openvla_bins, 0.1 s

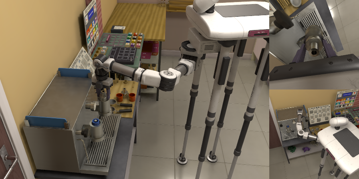R -179 35 1530, 1 82 57, 92 23 -33, 52. Base. Camera 1211, 0 -82 -57

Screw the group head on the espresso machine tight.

128 128 128 128 162 153 98 128 128 128
